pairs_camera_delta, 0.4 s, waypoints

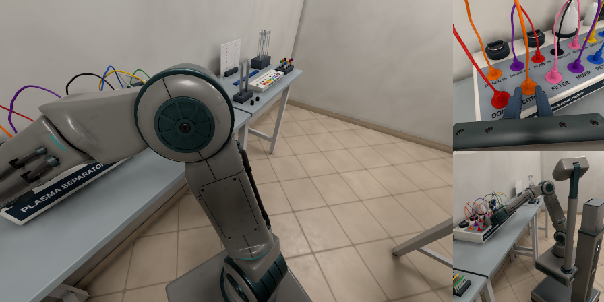R -475 49 428, -46 -14 87, 85 -35 39, 21. Base. Camera 452, 0 -73 -69

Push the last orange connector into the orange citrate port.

position x=+59 y=-23 z=-44 rotation rx=-2.8 ry=-0.8 rz=-4.7 grip=+39 | base forward=+0 left=+0 turn_left=+0.0
